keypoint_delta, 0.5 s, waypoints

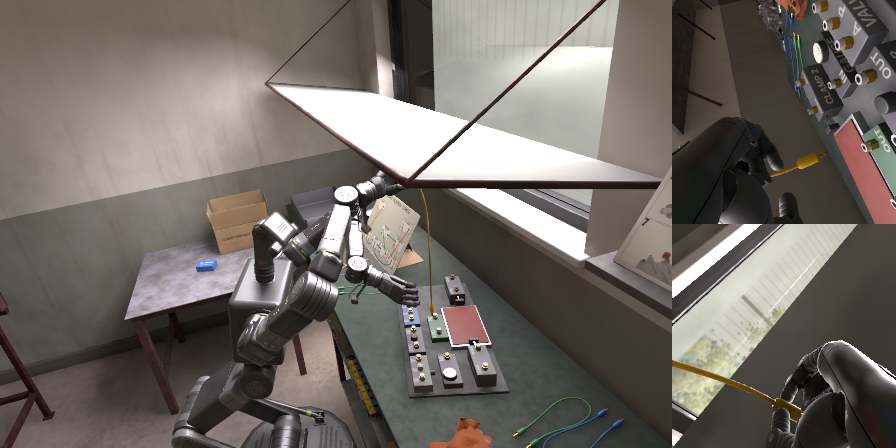R 182 426 1147, 96 -18 -20, 20 0 98, 1, tips 19 34 106, 19 56 108, 7 45 63, -10 44 56, -22 43 51. L 160 842 1151, 83 47 29, -33 0 94, 13, tips 17 -27 107, 17 -67 108, 6 -43 74, -10 -40 66, -21 -39 60. Base. Camera 1025, -6 42 90, 99 13 0

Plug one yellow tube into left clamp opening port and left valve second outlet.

R500500501500500505499500496t502511495i502490494m500500499r500500499l500500500 L499499500t500500500i499500500m500500500r500500501l500500500 B500500500
